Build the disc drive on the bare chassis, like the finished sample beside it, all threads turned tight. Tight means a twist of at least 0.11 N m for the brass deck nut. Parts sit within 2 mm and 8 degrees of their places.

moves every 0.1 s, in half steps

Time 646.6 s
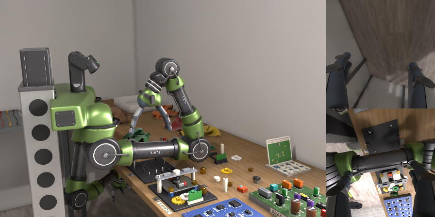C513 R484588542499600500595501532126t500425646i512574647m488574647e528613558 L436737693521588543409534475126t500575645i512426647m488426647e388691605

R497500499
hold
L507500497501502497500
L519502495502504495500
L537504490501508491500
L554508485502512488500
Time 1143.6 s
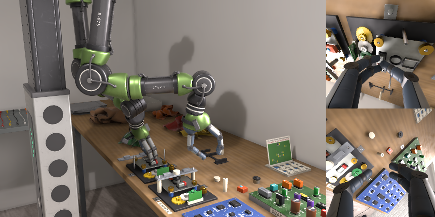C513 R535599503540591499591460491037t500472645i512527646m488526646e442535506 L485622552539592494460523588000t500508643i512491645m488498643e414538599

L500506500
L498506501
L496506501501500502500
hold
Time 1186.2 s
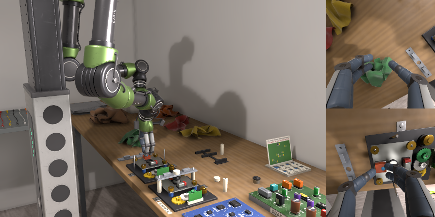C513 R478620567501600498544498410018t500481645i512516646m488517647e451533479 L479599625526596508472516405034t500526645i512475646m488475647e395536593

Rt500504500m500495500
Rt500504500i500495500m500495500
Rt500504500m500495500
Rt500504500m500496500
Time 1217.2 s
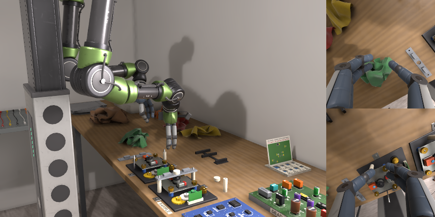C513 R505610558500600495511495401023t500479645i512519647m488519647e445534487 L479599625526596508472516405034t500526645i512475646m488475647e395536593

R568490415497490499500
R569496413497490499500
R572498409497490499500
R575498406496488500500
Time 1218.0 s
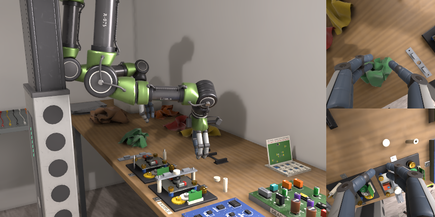C513 R531609527502600493524492403023t500479645i512519647m488519647e448536503 L479599625526596508472516405034t500526645i512475646m488475647e395536593

R599502375496486500500
R593504382496486500500
R582506397496488500500
R554516429
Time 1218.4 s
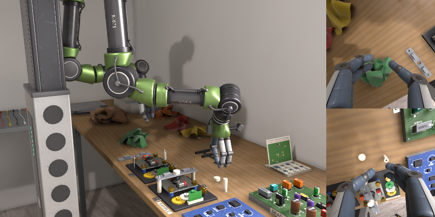C513 R546610509503600492531491405023t500479645i512519647m488519647e464538505 L479599625526596508472516405034t500526645i512475646m488475647e395536593

R528522463497496499500
R507520486
hold
R500504500
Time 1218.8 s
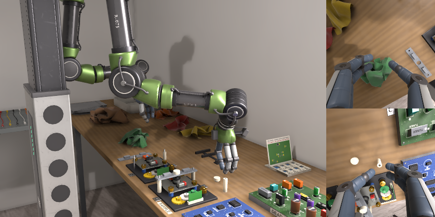C513 R548613506503600491532491406023t500479645i512519647m488519647e469538504 L479599625526596509472516405034t500526645i512475646m488475647e395536593

hold
R500500500
hold
hold
R496516501
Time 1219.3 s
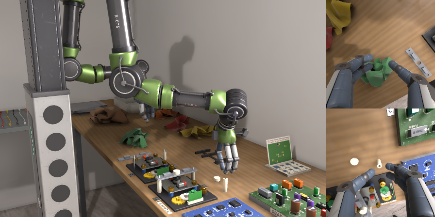C513 R549614506503600491532490406023t500479645i512519647m488519647e469538504 L479599625526596508472516405034t500526645i512475646m488475647e395536593

R496534501
R498544501
R498544501
R498536501
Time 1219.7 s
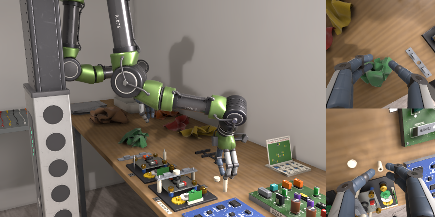C513 R549620506503600491532490406023t500479645i512519647m488519647e471537504 L479599625526596508472516405034t500526645i512475646m488475647e395536593

R498528501t500504500i500495500m500495500
R498516501i500494500
Rt500504500i500494500m500495500
Rt500504501i500494500m500494500
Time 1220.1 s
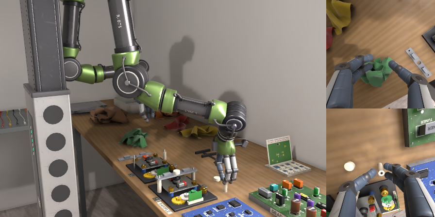C513 R548624506503600491532490406015t500483645i512514647m488515647e472537504 L479599625526596509472516405034t500526645i512475646m488475647e395536593

Rt500504501i500494500m500494500
Rt500505500i500494500m500494500
Rt500506500i500494500m500494500
Rt500502499i500494499m500497499
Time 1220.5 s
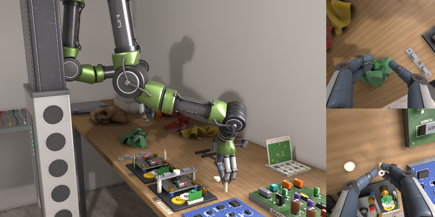C513 R549624506503600491532490406005t500487646i512508647m488510647e472537504 L479599625526596508472516405034t500526645i512475646m488475647e395536593

Rt500504498i500497498
Ri500498498m500498498
Ri500499499
Rt500503499
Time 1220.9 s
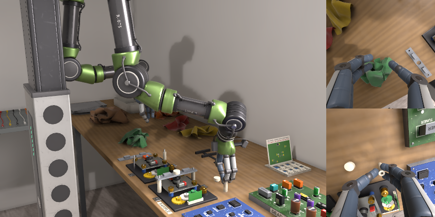C513 R549624506503600491532490406004t500488645i512508647m488509647e472537504 L479599625526596509472516405034t500526645i512475646m488475647e395536593

hold
hold
R498480501
R497458503500498500500
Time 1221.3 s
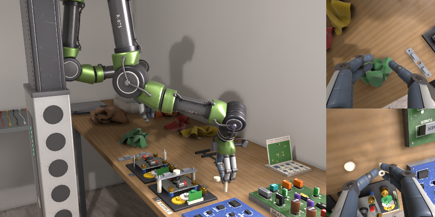C513 R549623506503600491532490406004t500488645i512508647m488509646e471537504 L479599625526596508472516405034t500526645i512475646m488475647e395536593

R489430515500494500500
R481412533500490500500
R465410563500480500500
R450418591500472500500
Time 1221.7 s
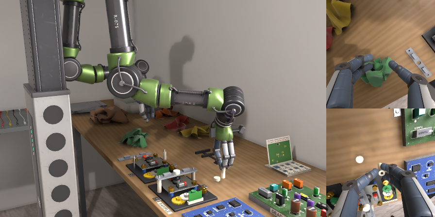C513 R546610511504600491537490408004t500488645i512508647m488509646e466538505 L479599625526596509472516405034t500526645i512475646m488475647e395536593

R427438610500464500500
R411458617501460502500
R393476611501458502500
R381490601501458502500
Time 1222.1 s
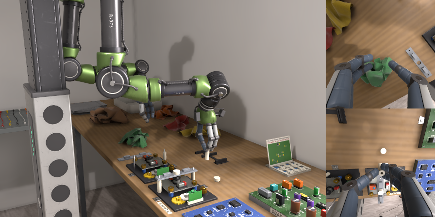C513 R533602529506599491556490418004t500488645i512508647m488509646e455537504 L479599625526596508472516405034t500526645i512475646m488475647e395536593

R369498586500460500500
R362500574500462500500
R360500560501466502500
R362500548501470502500
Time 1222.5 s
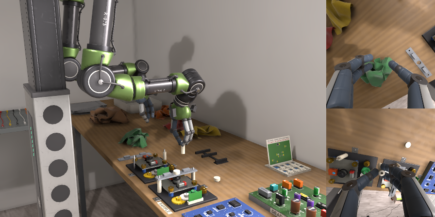C513 R512602542508599492573489432004t500488645i512508647m488509646e444535495 L479599625526596508472516405034t500526645i512475646m488475647e395536593

R368502537501474502500
R374502530501476502500
R383504525503478501500
R390504522503480501500
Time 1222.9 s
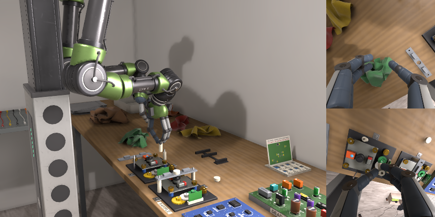C513 R491602548509599493582489443004t500488645i512508647m488509646e440532482 L479599625526596508472516405034t500526645i512475646m488475647e395536593

R397504517501482502500
R405504516501484502500
R409504514501484502500
R417506513501486502500
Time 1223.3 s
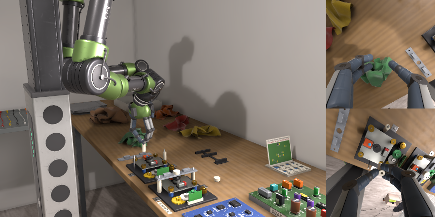C513 R475602551509599493587489452004t500488645i512508647m488509646e445529471 L479599625526596508472516405034t500526645i512475646m488475647e395536593

R437508510501490502500
R459512505501494502500
R479512502
R489510500
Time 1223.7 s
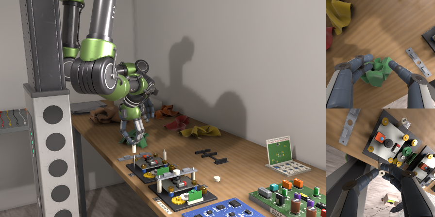C513 R467604552509599494589489456004t500488645i512508647m488509646e451529467 L479599625526596509472516405034t500526645i512475646m488475647e395536593

hold
hold
hold
hold
hold
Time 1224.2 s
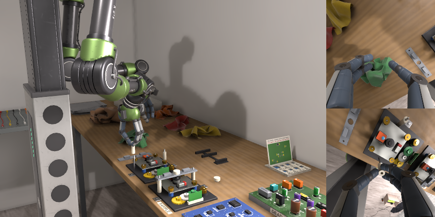C513 R466605552509599494589490456004t500488645i512508647m488509646e451529467 L479599625526596509472516405034t500526645i512475646m488475647e395536593

R502502499504500499500
R502504499506500498500i500497498
R502504499
R500504500
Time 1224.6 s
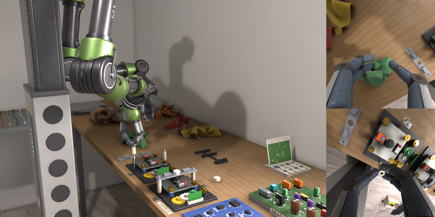C513 R466605552509599496589490456004t500488646i512508646m488509646e451528466 L479599625526596508472516405034t500526645i512475646m488475647e395536593

R500506500502500499500
R500508500
R500510500
R500510500
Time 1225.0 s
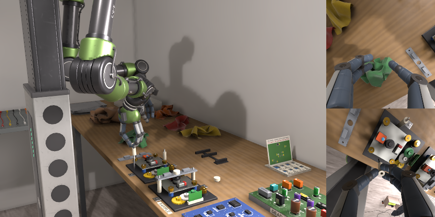C513 R467607552510599497589490456003t500488646i512508646m488509646e451528466 L479599625526596509472516405034t500526645i512475646m488475647e395536593

R498508501
hold
hold
hold
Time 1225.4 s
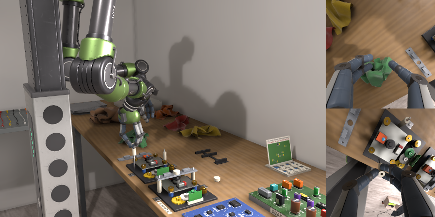C513 R466607552510599497589490456003t500488645i512507646m488509646e451528466 L479599625526596508472516405034t500526645i512475646m488475647e395536593

R500496500
R499490498
R499488498
R500486500
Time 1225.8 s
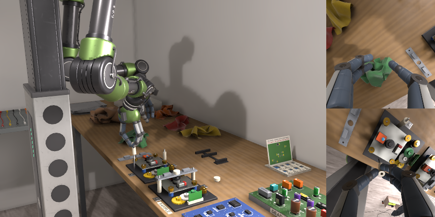C513 R467606552510599497589490456003t500488645i512507646m488509646e451528466 L479599625526596508472516405034t500526645i512475646m488475647e395536593

R500490500
hold
R500496500
hold
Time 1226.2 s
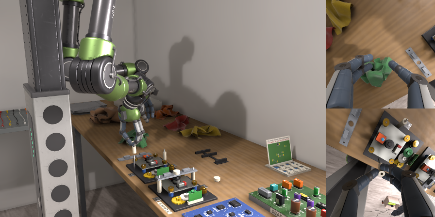C513 R467605552510599497589490456003t500488645i512507646m488509646e451528466 L479599625526596509472516405034t500526645i512475646m488475647e395536593

hold
hold
R499504498500500506500
R499508498502500510500
R499508498502500510500
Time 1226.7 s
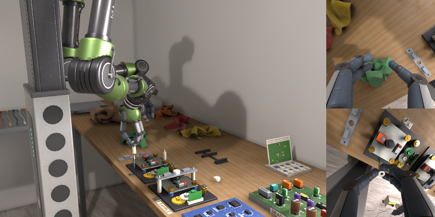C513 R467605552507600497589492456003t500488645i512507646m488509646e449528467 L479599625526596509472516405034t500526645i512475646m488475647e395536593

R499508498
R500508500
R500508500
R500510500
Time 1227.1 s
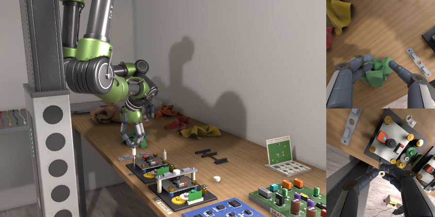C513 R467607552504600498590495456003t500488645i512507646m488509646e448529468 L479599625526596508472516405034t500526645i512475646m488475647e395536593

R499510498
R497508499
hold
hold
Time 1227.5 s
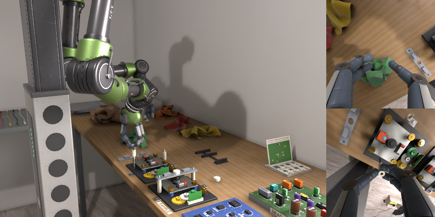C513 R467608552504600498590495456003t500488645i512507646m488509646e448529468 L479599625526596509472516405034t500526645i512475646m488475647e395536593

R500500500
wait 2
R500514500
R498528501
R497540499
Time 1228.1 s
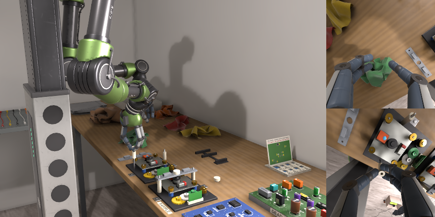C513 R467611552504600498590495456003t500488645i512507646m488509646e449529469 L479599625526596509472516405034t500526645i512475646m488475647e395536593

R497542499
R500540500
R500536500
R500532500
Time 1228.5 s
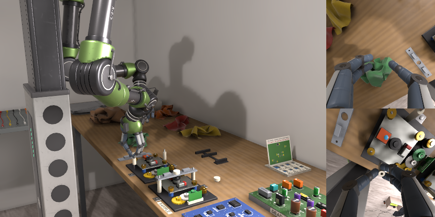C513 R467618552504600498590495456003t500488645i512507646m488509646e449530471 L479599625526596509472516405034t500526645i512475646m488475647e395536593

R499528498
R500524500
R500522500i500499500
Rt500501499i500501500m500501500
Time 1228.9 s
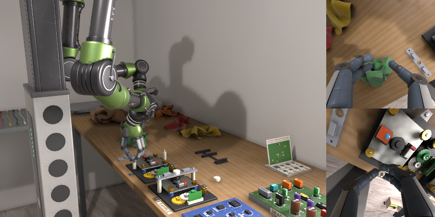C513 R467622552504600498590495456003t500488645i512508646m488509646e450531472 L479599625526596509472516405034t500526645i512475646m488475647e395536593

Rt500497500i500506501m500505501
Rt500494500i500509500m500508500
Rt500494500i500509500m500508500
Rm500505500
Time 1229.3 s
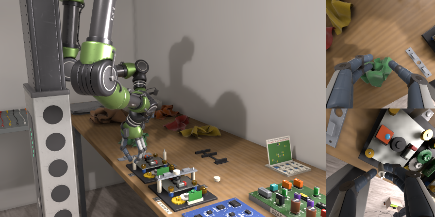C513 R467622552504600498590495456017t500482645i512516646m488516646e450531472 L479599625526596508472516405034t500526645i512475646m488475647e395536593

hold
Ri500501500
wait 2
R497480499t500493500i500507500m500508500
R498458505500502500500
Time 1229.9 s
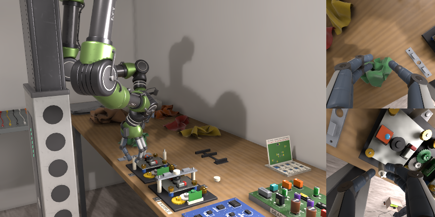C513 R467621552504600498590495456025t500478645i512521646m488521647e450531472 L479599625526596508472516405034t500526645i512475646m488475647e395536593

R497442536501516502500m500506500
R494440573501534502500
R493456608501550502500
R491474630503560503500
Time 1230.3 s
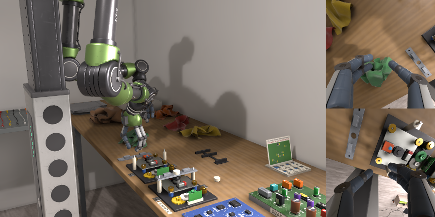C513 R466612564504600497579495439033t500474645i512525646m488525647e454532474 L479599625526596509472516405034t500526645i512475646m488475647e395536593

R489492640503566503500
R488506638503564503500
R490528616503554503500
R491546587503540503500
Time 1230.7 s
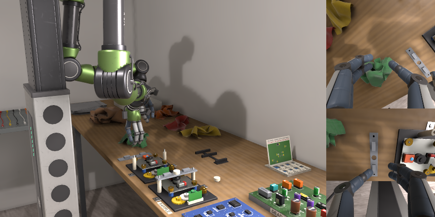C513 R464615585501600497554497416033t500474645i512525646m488525647e461536488 L479599625526596508472516405034t500526645i512475646m488475647e395536593

R494550550503526501500
R496542523
R498526505
R500514500
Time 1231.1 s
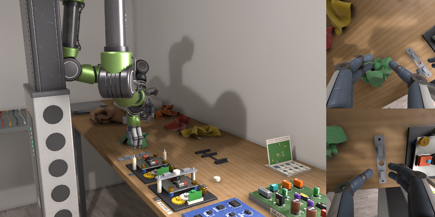C513 R464621590501600498547498412033t500474645i512525646m488525647e462537494 L479599625526596508472516405034t500526645i512475646m488475647e395536593

R499506498
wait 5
R499500498
hold
hold
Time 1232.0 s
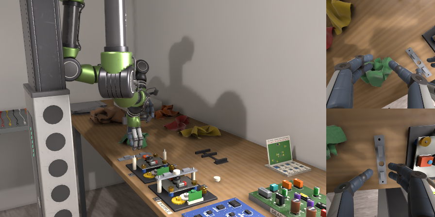C513 R464622590501600498547498412033t500474645i512525646m488525647e462537494 L479599625526596508472516405034t500526645i512475646m488475647e395536593

R500516496
R500534496502502499500
R500546496
R501546497
